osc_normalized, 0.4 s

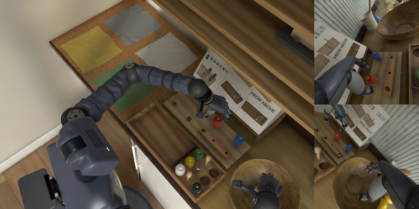R 574 -275 203, 0 0 -100, 87 50 0, 69, tips 15 5 124, 24 89 125, 6 89 126, -10 40 66, -21 39 59. L 616 70 147, 0 0 -100, -84 54 0, 55, tips 15 -12 125, 24 -82 126, 6 -82 125, -10 -40 66, -22 -40 59. Base. Camera 113 -374 1332, 22 45 -87, 90 -44 0

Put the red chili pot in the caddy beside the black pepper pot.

[0.000, 0.000, 0.000, 0.000, 0.000, 0.000, -0.45, 0.000, 0.000, 0.000, 0.000, 0.000, 0.000, 0.000, 0.000, 0.000, 0.000, 0.000, 0.000, 0.000, 0.000, 0.000, 0.163, 0.090, -0.146, -0.004, -0.001, -0.001, -0.15, 0.000, 0.000, 0.000, 0.000, 0.000, 0.000, 0.000, 0.000, 0.000, 0.000, 0.000, 0.000, 0.000, 0.000, 0.000, 0.000, 0.000, 0.000]
